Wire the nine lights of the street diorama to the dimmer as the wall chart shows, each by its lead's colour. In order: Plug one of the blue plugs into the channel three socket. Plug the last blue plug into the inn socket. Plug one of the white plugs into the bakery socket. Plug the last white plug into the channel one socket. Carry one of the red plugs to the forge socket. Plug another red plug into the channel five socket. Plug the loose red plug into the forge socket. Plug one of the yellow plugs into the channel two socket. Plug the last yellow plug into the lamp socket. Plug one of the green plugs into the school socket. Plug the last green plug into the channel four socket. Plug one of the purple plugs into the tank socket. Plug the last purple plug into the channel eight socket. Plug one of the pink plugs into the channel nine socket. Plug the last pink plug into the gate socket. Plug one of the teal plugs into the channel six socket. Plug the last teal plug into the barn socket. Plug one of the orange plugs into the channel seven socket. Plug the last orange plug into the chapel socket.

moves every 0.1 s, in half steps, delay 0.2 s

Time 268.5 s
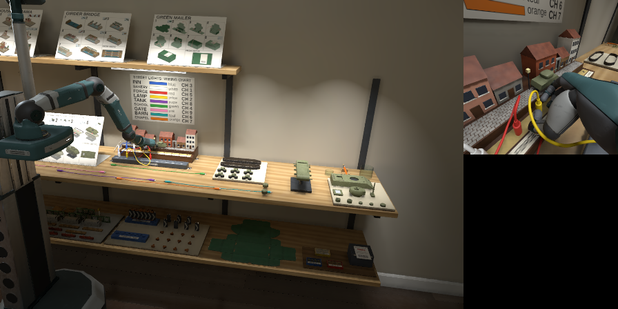C520 R372692780484578561596498528010t517529606i518565608m506543574e325580697

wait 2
Rt500504500i500495500
hold
Rt500504500i500495500
Rt500503500i501495500
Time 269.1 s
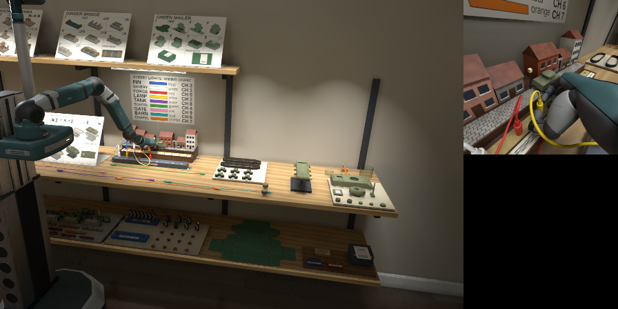C520 R372692781484578560596497529008t517530606i518563608m506543574e325580697

Ri501495500
Rt500498501i501495500
Rt500498500i500499499
Rt501506497i501493496m500500498
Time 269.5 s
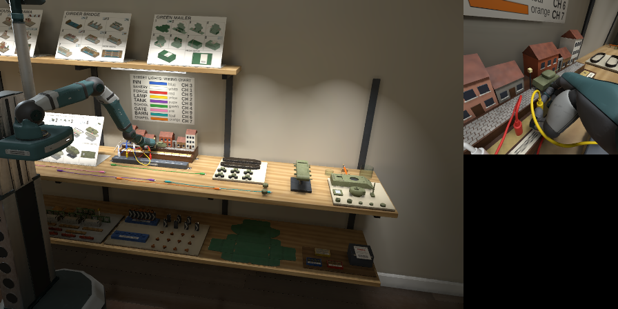C520 R372692781484578560596497529002t517534606i519558608m506543574e325580697

Rt501514493i502487492m501500497
Rt502519490i503483489
Ri503483489m500500497
Rt502518490m500500497
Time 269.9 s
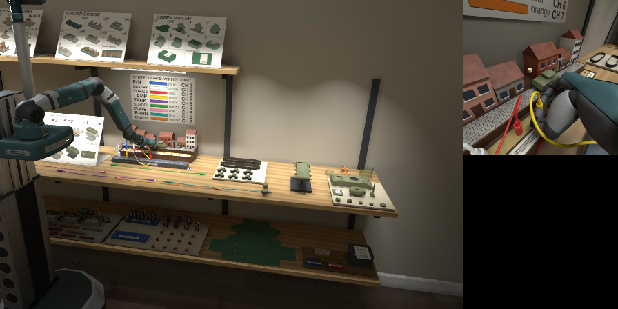C520 R372692781484578560596497529001t518534606i520557608m506543572e325580697

R500500500i503482488m500500497
Rt503518489m500500497
Rm500500497
R499504498
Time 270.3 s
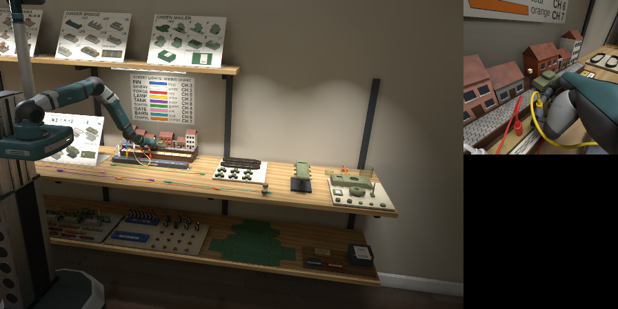C520 R372691781484578560596497529001t517534606i518557609m507543569e325580697

R501508497t503519489m500500497
R501512497
R501516497498500501500
R501516497m500501498
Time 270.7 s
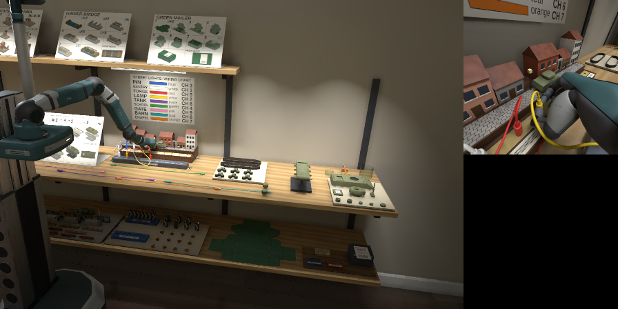C520 R372692781484578560596497529001t518534606i518557609m506543565e325581697

R499518498
R499520498
R499520498
R499520498
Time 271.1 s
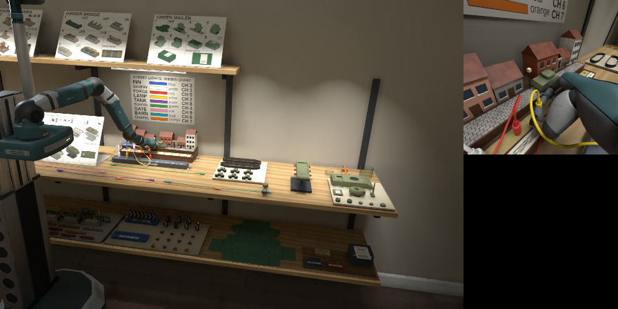C520 R372692780484579560596497529001t519534606i518557608m506544563e326581697

R500520500
hold
hold
hold
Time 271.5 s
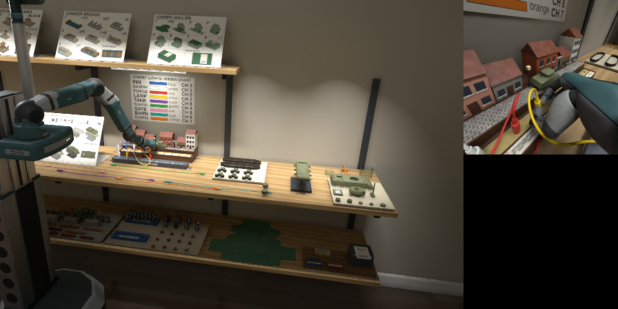C520 R372694780484579560596497529001t519534606i519556608m506544563e326582698

R500506500
R500500500t501518489m500501500
R500498500t500513493i503488492m500500502
Rt499503498i500499497m500500506
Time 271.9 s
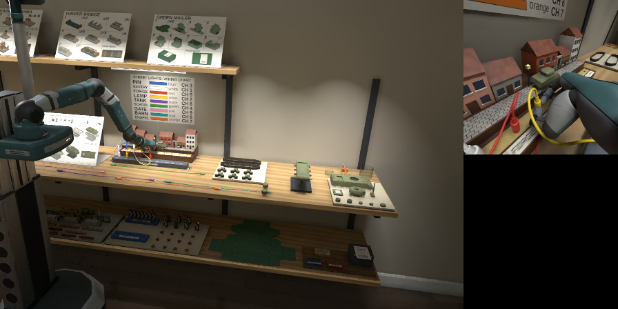C520 R372694780484579560596497529001t519534607i518556608m506544563e326582697

Rt498496500i499508500m500497509
Rt499494501i499509500m500499505
Rt499492501i499510500
Rt500496500i500504500m500500502
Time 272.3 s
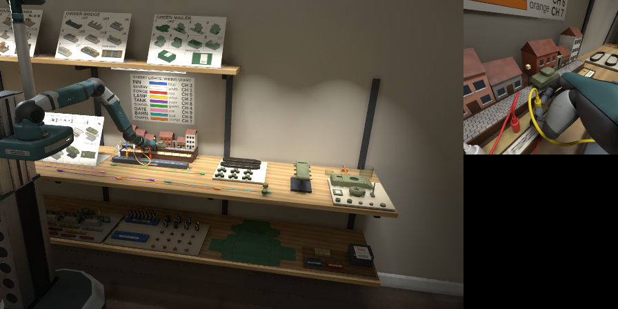C520 R372694780484579559596497529003t518533606i518560607m507543570e326582697

Rt500499499m500501504
Ri500499500
R501496497t500501500i500499500
R502492495
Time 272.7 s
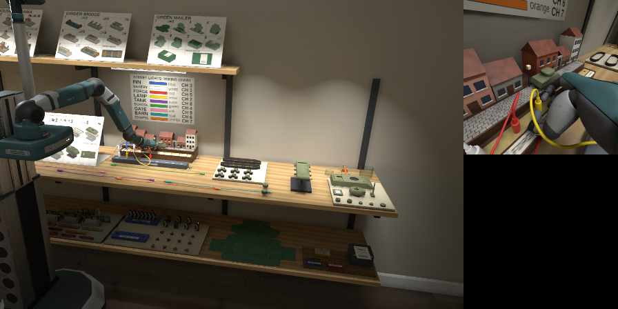C520 R372693780484579559596497529011t518528606i518566607m507544574e326582697

R500492496
hold
hold
hold
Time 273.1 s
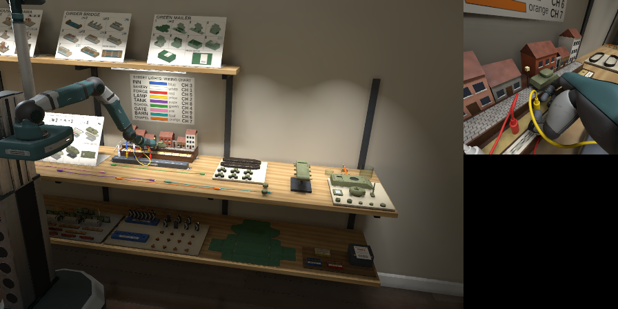C520 R372692779484579559596497529010t518529606i518565607m507544574e326580697

R498498505
R496498508t500504500i500495500
R496500508
R499500503
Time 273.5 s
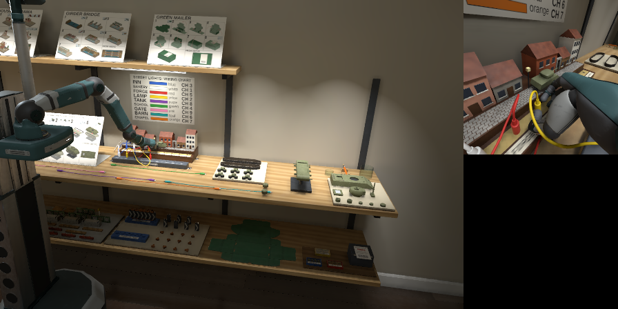C520 R372692780484579559596497529010t518529607i518565607m507544574e325581697

Rt500502500i501495500
Rt500502500i501495500
Rt500502500
Rt500499500i500499500
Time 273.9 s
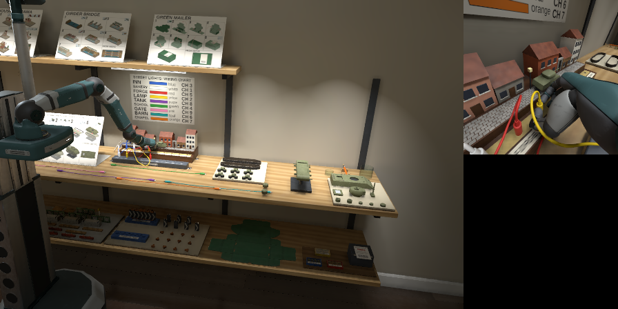C520 R372692781484579559596498529003t518533607i519558608m507544574e325581697

Rt501506496i501493496m500500499
Rt501513492i502487492m500500497
Rt502518489i503483489
Rm500500497
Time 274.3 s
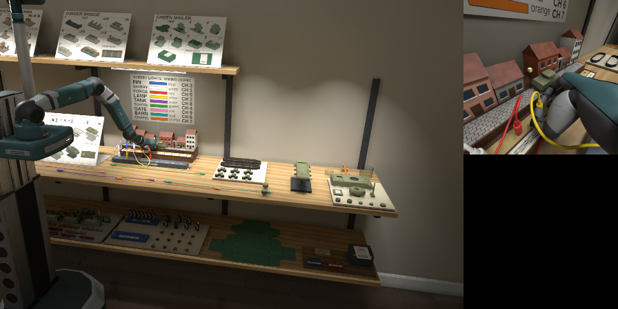C520 R372692781484579559596498529001t518534606i521557608m507544572e325581697

Rt502518490i500483489m500500497
Rm500500497
Rm500500497
Rt503518489i503482487m500500497
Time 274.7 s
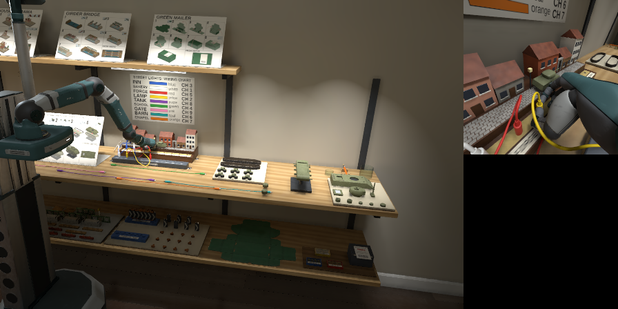C520 R372692781484579560596498529001t517535606i520557609m507544569e325581697

hold
R500496500m500500497
R499492498
R499488498t504519489m500500497
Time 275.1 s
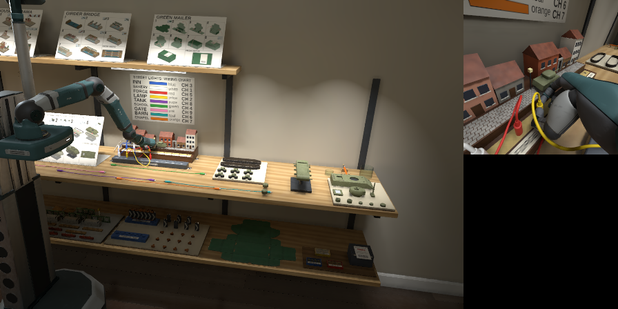C520 R372692781484579559596498529001t516535606i519557609m507544566e325580697

R500482500
R500476500
R499476498
hold
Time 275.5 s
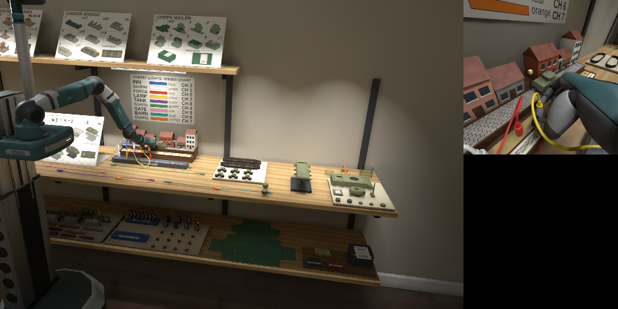C520 R372689781484579560596497529001t517535607i518557609m507544563e325578697

hold
hold
hold
R500494500t503518489i504482488m500501499
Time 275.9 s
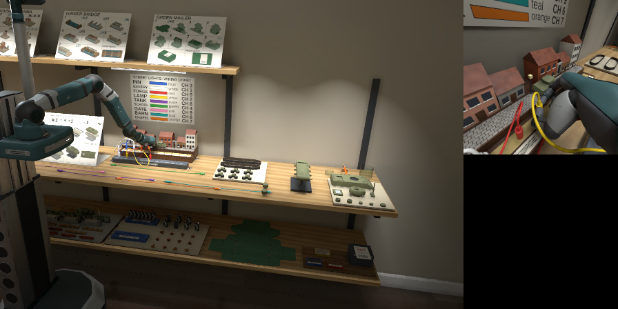C520 R372688781484579560596498529001t517535607i518557609m507544563e325577697

R500490500t503516491i504484490
Rt502515492i503485491
Rt502514492i503486491
Rt502513493i503487492
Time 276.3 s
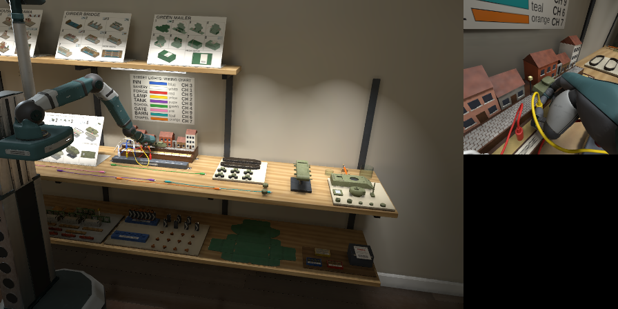C520 R372687781484579560596498529001t517534607i518557609m507545562e325576696

hold
R502500499501502502500t502512493
R503510497507508506500i503488493
R504518494512512508500
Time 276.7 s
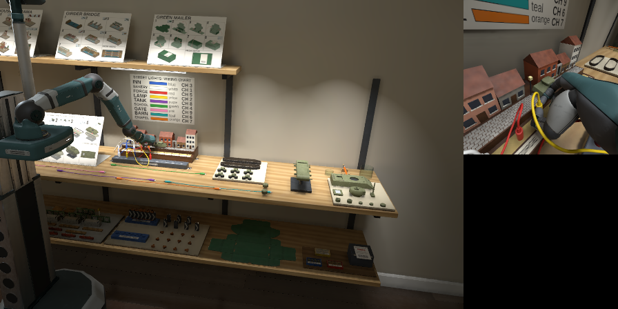C520 R372687781484579560596498529001t517534607i518557609m507545562e325576696

R505514485509510507500
R508504480503506503500t502512494
R512500487
R516498503500502500500
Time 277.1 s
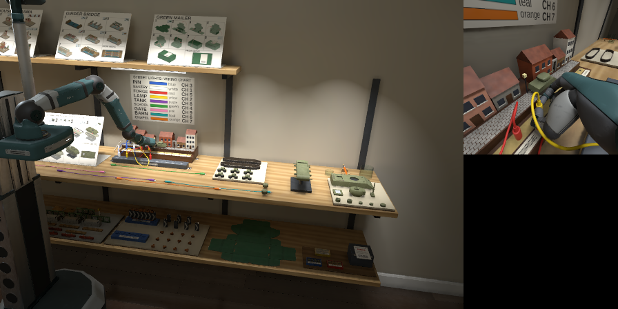C520 R373689778485574565598501522001t517534607i518557609m507545562e326578696

R513500517
R506500521500498500500
R497500520
R489498517500498500500
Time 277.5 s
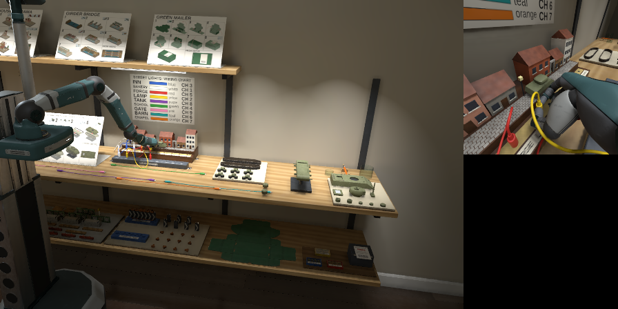C520 R375689781485574565598501522001t517534607i518557609m507545562e326580697

R484498514500496500500
R477498513
R475498507
R475500501499496498500
